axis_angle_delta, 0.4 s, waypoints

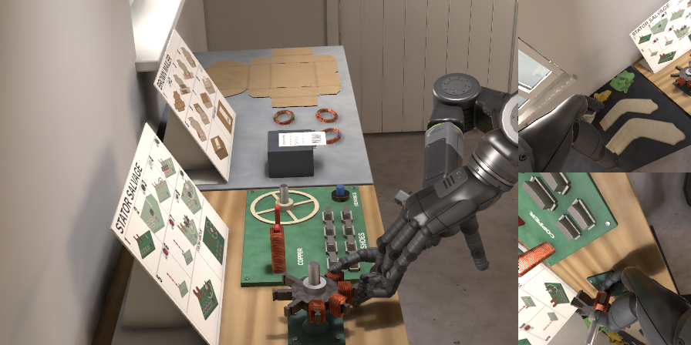R 612 -102 80, 96 28 0, 0 0 -100, 30, tips 15 25 124, 23 69 125, 6 69 125, -10 40 58, -21 41 53. L 527 283 360, 0 0 -100, -100 0 0, 96, tips 15 12 123, 21 -106 124, 4 -106 125, -13 -107 122, -28 -104 102. Base. Camera 723 1145 939, 1 -89 -45, -100 1 -5

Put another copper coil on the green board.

right position: 1.8 -1.4 -0.1; rotation: -0.01 0.00 1.00 23.3; gripper: 1.5; thumb: 0.1 1.9 -0.5; index: -0.1 -0.7 -0.2; middle: 0.0 -0.7 -0.2; ring: 0.0 0.1 -0.2; little: 0.0 0.1 -0.2
left position: 0.0 0.0 0.0
base: 0.0 0.0 0.0
